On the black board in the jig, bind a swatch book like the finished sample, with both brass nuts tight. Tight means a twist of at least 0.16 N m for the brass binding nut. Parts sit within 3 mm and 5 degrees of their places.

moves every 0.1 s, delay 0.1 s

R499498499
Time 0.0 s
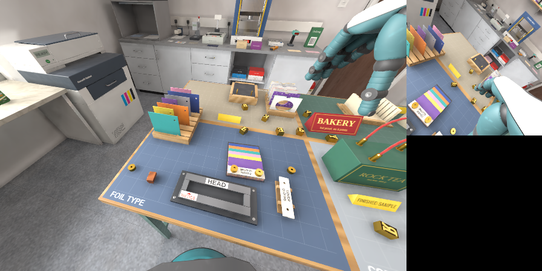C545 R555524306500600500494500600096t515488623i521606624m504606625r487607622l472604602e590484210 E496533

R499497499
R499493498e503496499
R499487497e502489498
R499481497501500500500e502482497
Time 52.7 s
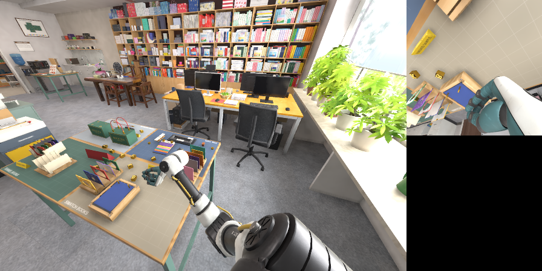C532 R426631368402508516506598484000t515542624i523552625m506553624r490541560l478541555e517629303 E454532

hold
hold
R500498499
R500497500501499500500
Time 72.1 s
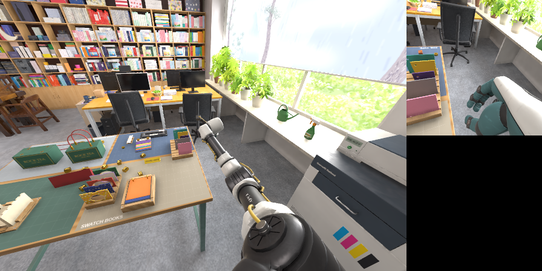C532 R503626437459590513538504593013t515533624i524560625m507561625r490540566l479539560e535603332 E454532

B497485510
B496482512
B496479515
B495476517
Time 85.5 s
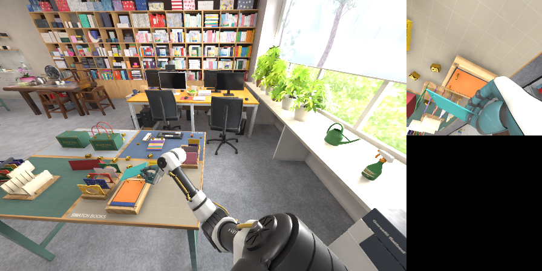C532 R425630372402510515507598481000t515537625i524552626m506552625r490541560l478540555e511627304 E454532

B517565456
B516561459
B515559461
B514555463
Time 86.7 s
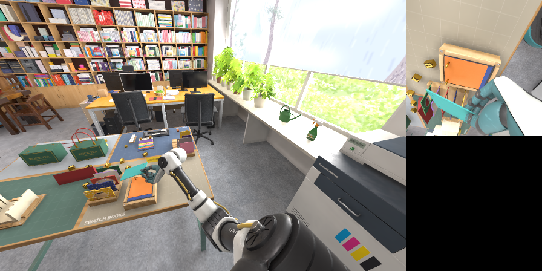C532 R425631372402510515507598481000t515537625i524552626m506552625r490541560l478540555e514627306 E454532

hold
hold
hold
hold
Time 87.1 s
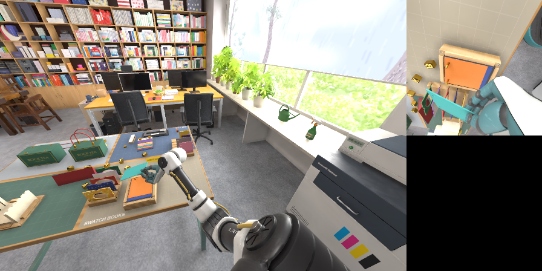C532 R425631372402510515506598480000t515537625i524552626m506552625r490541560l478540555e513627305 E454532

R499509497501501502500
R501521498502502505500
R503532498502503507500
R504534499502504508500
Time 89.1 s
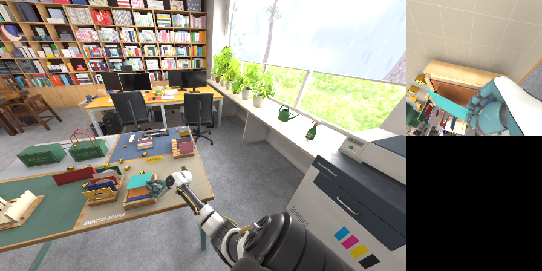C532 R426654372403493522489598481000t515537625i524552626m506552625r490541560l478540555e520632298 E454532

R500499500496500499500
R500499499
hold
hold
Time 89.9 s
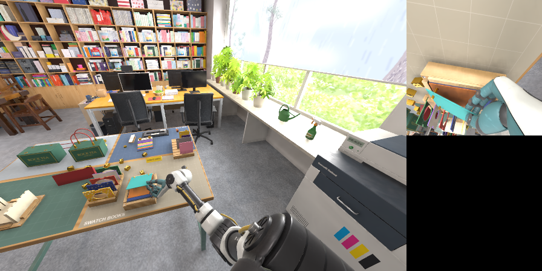C532 R426655371403495522490597477001t515536625i524552626m506552626r490541560l478540555e521632297 E454532

R517488482t500494499i500511500m500509499r500500501l500500501
R527481492502499499500t500497500i500507500m500507500r500499503l500500502
R532476506509497495500t500499500r500498503l500500503
R532476516517493490500t500501500r500499503l500500502
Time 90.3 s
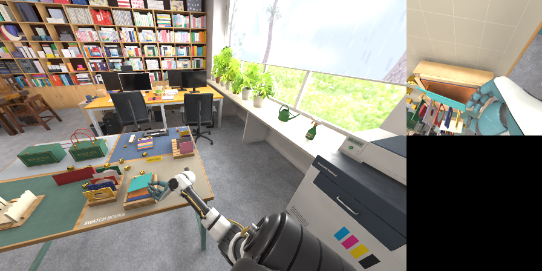C532 R432651367402496522491597478014t515532624i524561626m506560625r490541562l478540556e529633295 E454532

R531483519522490486500l500500502
R531489519525489483500t500501500r500500502
R529493516526488482500r500500502
R528492514525487481500l501499501
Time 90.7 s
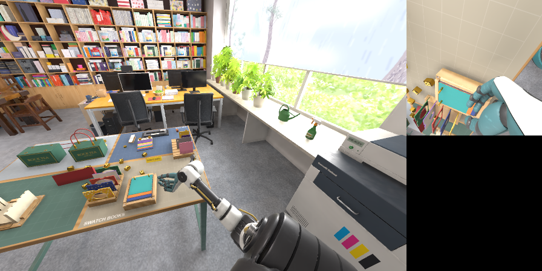C532 R445645373401509511510599505013t515532624i524561626m506561625r490540565l478540558e538629301 E454532

R526490512524486480500
R525489511524486479500
R523487509523487479500
R522485508522487478500
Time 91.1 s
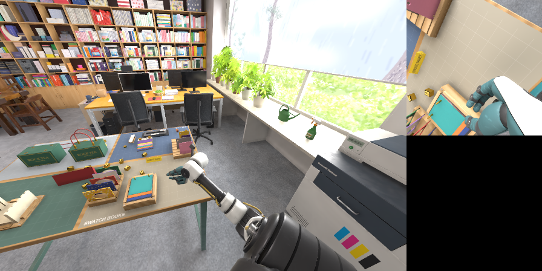C532 R458642378408538498533582546013t515533624i524561626m506561625r490540566l479539559e543626306 E454532

R522482508521487478500
R522481508521487477500
R522479509521487476500
R522478509520488476500
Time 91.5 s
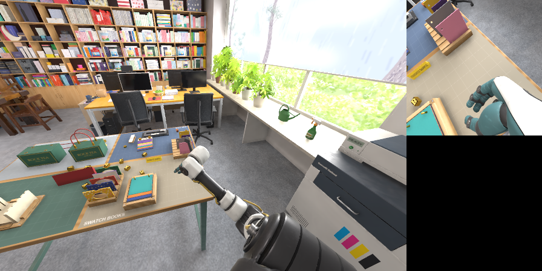C532 R468637382425566498544552574013t515533624i524561626m506561625r490540566l479539559e541625307 E454532

R523476511520488476500
R524477512519489477500
R522479512516491480500
R517483510512493484500
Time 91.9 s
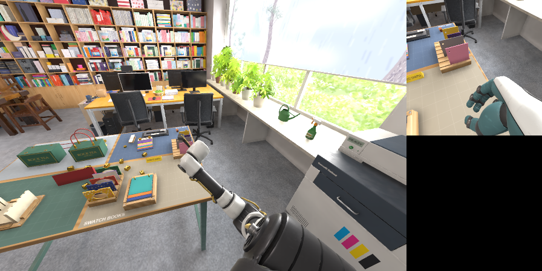C532 R478630387447585507542519589013t515533624i524561626m506561625r490540566l479539559e541625309 E454532

R509489506507496490500
R503495502503498496500
hold
hold
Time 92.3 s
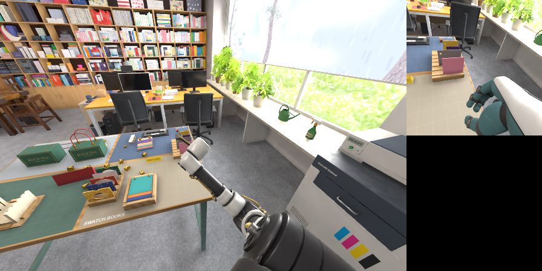C532 R483626390460591514537503593013t515533624i524561626m506561625r490540566l479539559e541624310 E454532

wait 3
R499499499
hold
R499499499
hold
hold
B500499500
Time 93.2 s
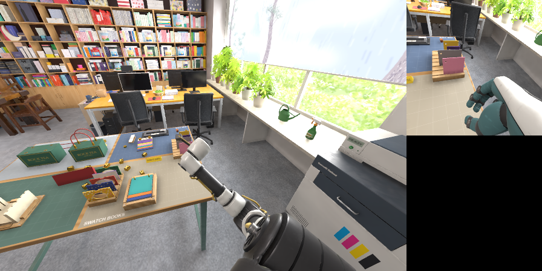C532 R483626390460591514537503593013t515533624i524561626m506561625r490540566l479539559e541624310 E454532

B499497502
B498493505
B498489507
B497486509
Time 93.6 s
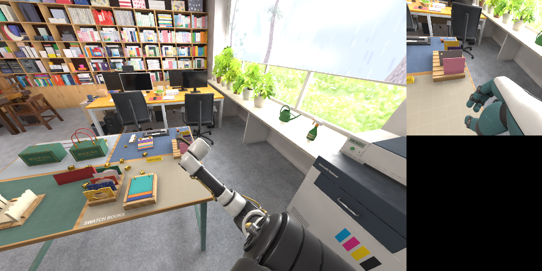C532 R483626391460591514537503593013t515533624i524561626m506561625r490540566l479539559e542624311 E454532

B496483511
B495480513
B495476516
B494473518
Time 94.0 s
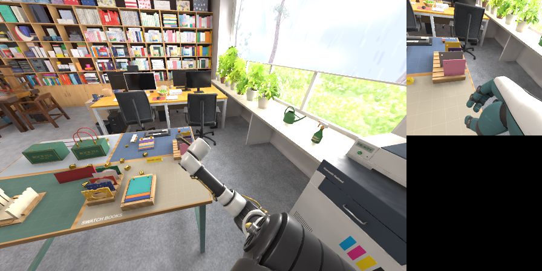C532 R483626390460591514537503593013t515533624i524561626m506561625r490540566l479539559e542624310 E454532

B494470519
B493468521
B493465523
B492463524
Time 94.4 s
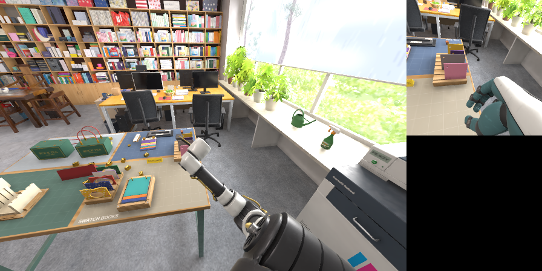C532 R483626390460591514537503593013t515533624i524561626m506561625r490540566l479539559e541624310 E454532

B492461526
B492459527
B491457528
B491456529
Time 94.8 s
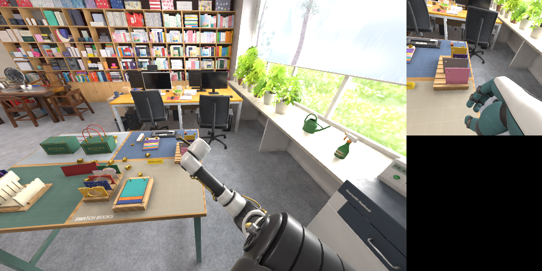C532 R483626390460591514537503593013t515533624i524561626m506561625r490540566l479539559e541624310 E454532

B491454530
B491454530
B490453531
B490453531
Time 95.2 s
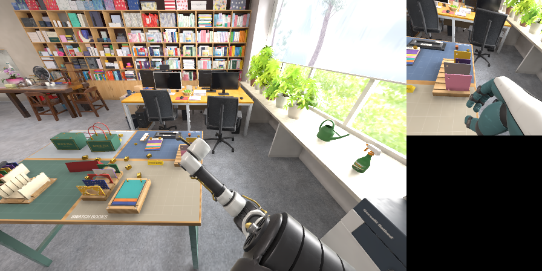C532 R483626390460591514537503593013t515533624i524561626m506561625r490540566l479539559e541624310 E454532

B490452531
B491453531
B491453531
B491453530
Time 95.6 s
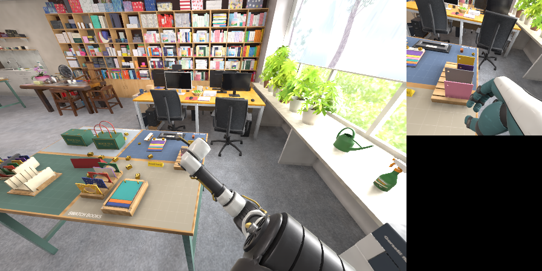C532 R483626390460590514537503593013t515533624i524561626m506561625r490540566l479539559e539624308 E454532

B490454530
B491456529
B491458528
B492459527
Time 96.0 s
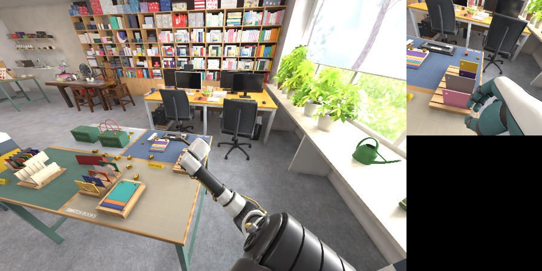C532 R483626390460590514537503593013t515533624i524561626m506561625r490540566l479539559e539624308 E454532

B492461525
B492464523
B493466522
B494469521
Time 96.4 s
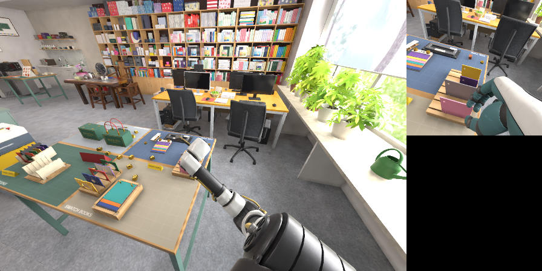C532 R483626390460591514537503593013t515533624i524561626m506561625r490540566l479539559e539624308 E454532

B494472519
B494475517
B495477515
B496480513
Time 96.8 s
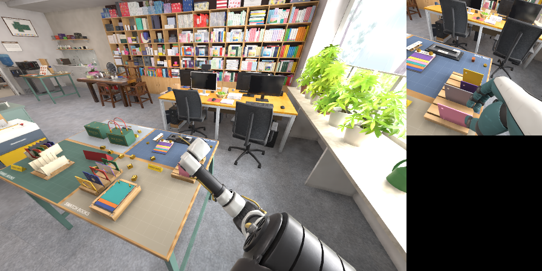C532 R483626390460591514537503593013t515533624i524561626m506561625r490540566l479539559e540624310 E454532

B496484511
B497487508
B498491506
B499495504
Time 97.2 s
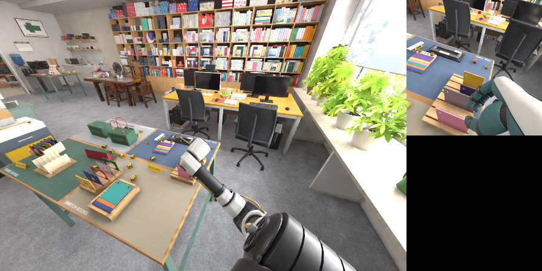C532 R483626390460590514537503593013t515533624i524561626m506561625r490540566l479539559e540624309 E454532

hold
hold
hold
hold
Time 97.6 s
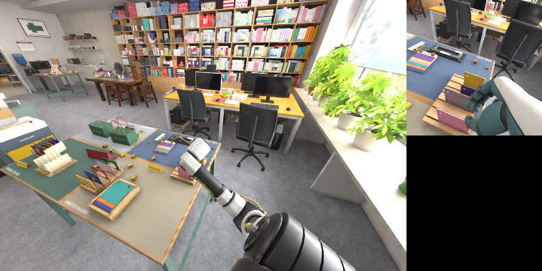C532 R483626390460591514537503593013t515533624i524561626m506561625r490540566l479539559e541624310 E454532

hold
R500505500
R499511500
R498515499
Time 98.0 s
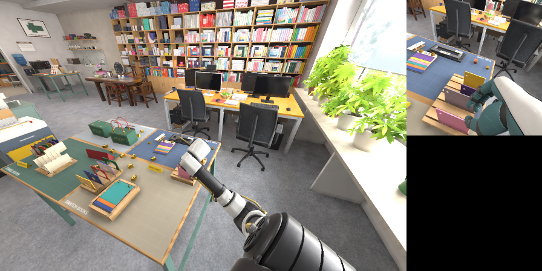C532 R483628390460591514537503593013t515533624i524561626m506561625r490540566l479539559e541624309 E454532

R498513499
R498508499
hold
hold
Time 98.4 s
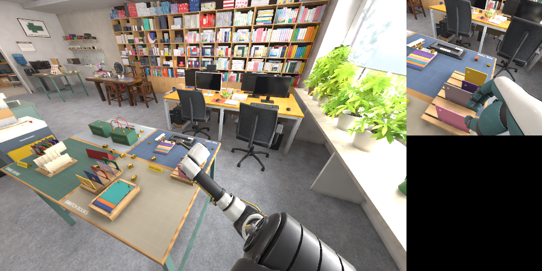C532 R482632391460591514537503593013t515533624i524561626m506561625r490540566l479539559e541626307 E454532

hold
R500511500
R500523500
R499527500
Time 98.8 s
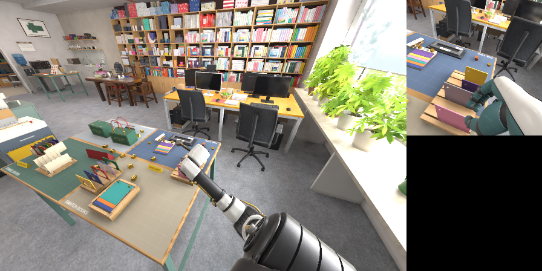C532 R483636391460591514537503593013t515533624i524561626m506561625r490540566l479539559e541626306 E454532

R499522500501500500500
R500517499
R499513498
R499507499
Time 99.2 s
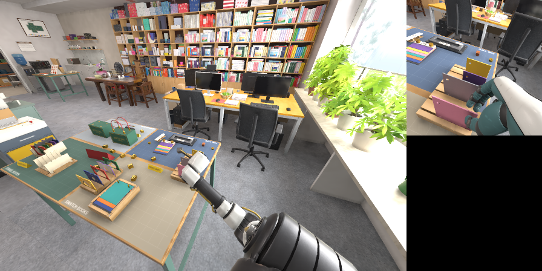C532 R483645391460591514537502593013t515533624i524561626m506561625r490540566l479539559e541629302 E454532

hold
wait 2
Rt500505500i500494500m500495500
hold
Rt500505500i499493500m500495500
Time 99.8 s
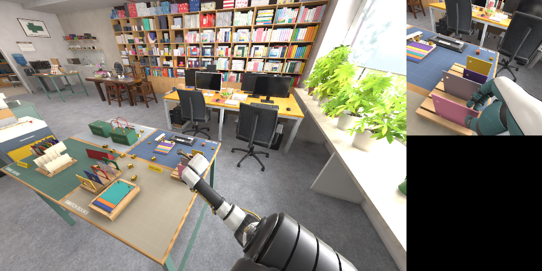C532 R482646391460590514537502593011t515534625i524559626m506560626r490540566l479539559e540629301 E454532

Rt500505500i499494500m500495500
Rt500505500m500495500
Rt500502499m500499499
Rt500505497i499496498m500499498r500501498l500500499
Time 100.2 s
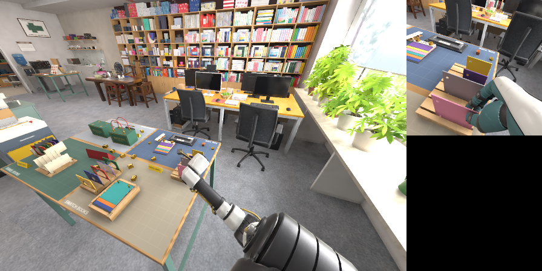C532 R482646391460590514537502593000t515538625i524553626m506553626r490540566l479539559e540629301 E454532

Rr500500497l500500498
Rt501508498i500495498m500497499l500500497
Rt501507499m500497500r500500497
R500493498
